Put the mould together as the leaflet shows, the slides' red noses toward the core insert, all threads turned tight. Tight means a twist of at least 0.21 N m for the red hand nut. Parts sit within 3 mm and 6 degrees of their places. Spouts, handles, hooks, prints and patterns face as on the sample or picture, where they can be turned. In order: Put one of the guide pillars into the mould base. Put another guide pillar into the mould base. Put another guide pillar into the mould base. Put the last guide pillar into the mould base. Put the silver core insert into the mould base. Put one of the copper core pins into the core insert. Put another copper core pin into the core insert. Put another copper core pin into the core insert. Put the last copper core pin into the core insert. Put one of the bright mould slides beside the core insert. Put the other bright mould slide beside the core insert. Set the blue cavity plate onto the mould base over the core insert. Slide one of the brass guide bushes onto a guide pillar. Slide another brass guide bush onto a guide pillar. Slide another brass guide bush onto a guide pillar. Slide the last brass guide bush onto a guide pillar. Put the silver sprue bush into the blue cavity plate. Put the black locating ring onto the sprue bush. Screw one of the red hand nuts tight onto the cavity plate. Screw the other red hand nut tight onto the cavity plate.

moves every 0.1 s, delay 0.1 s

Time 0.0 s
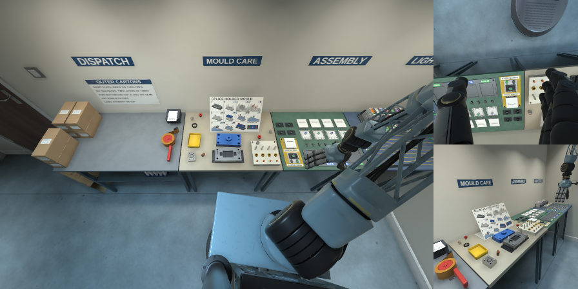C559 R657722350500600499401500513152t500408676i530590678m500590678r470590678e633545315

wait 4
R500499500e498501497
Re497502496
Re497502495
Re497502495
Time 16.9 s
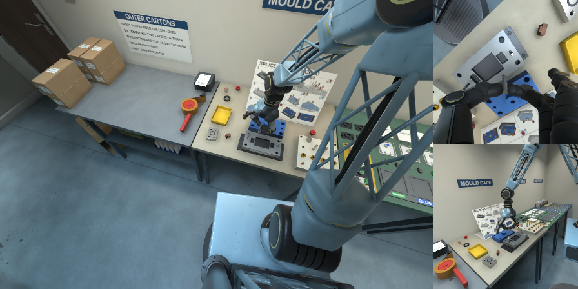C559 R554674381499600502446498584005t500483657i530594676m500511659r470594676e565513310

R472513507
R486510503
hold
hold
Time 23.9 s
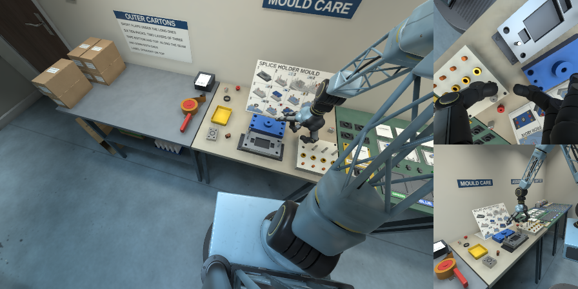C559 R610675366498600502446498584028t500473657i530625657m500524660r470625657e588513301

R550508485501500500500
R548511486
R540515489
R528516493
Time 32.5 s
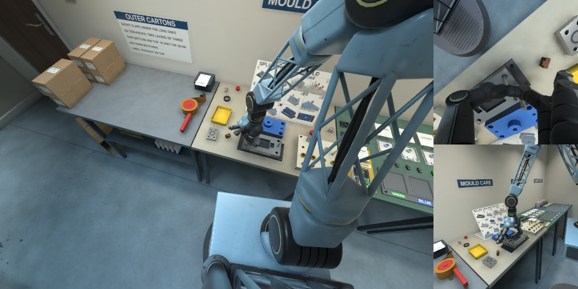C559 R542683366499600502446498584000t500491652i530606671m500508654r470606671e558513312

Rt500514495i500502499r500502499
Rm500473486
hold
R500516498
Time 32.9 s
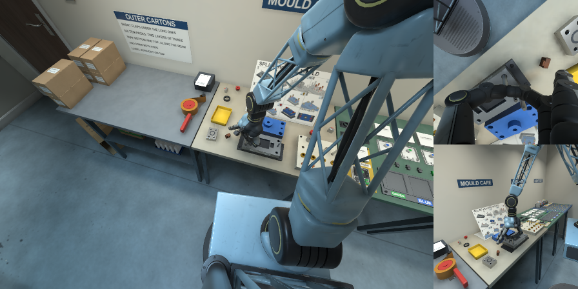C559 R542683366499600502446498584000t500490651i530607671m500508654r470607671e558513312

R500505498t500507499i500505496m500483493r500505496
R500492498t500494504i500510493m500502502r500510493
R500485499t500484506m500516504
R503479499t500484505i500517486m500518503r500517486
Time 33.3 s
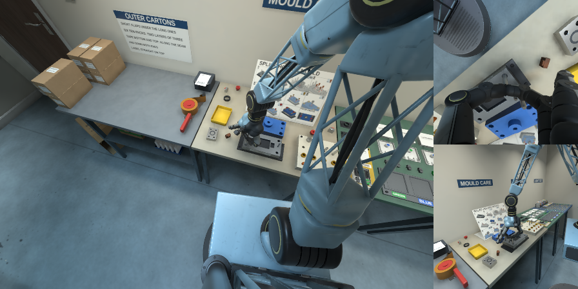C559 R542679365499600502446498584001t500486655i530613667m500510657r470613667e559511307

R513477499t500488503i500513489r500513489
R526477498
R541484496i500505496m500502501r500505496
R551493496i500504497r500503497
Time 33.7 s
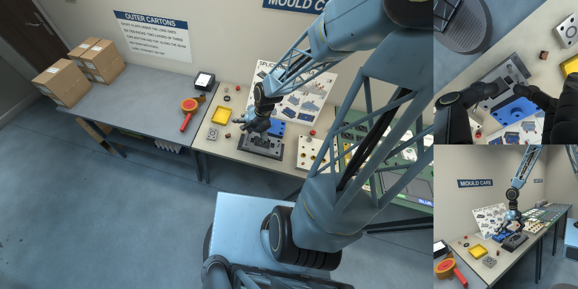C559 R552671365499600502446498584027t500474658i530623659m500524660r470623659e563507298

R555501496500500500500t500499500i500502498
R555504495r500501499
R555505494
R555504495i500502498
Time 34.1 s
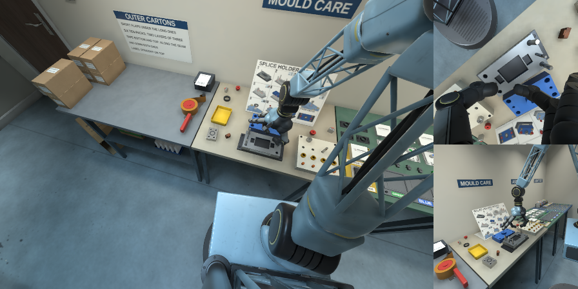C559 R575672362498600502446497584028t500473658i530623659m500525660r470625657e571507296

R555504496
R555505495
R555505495
R555505495
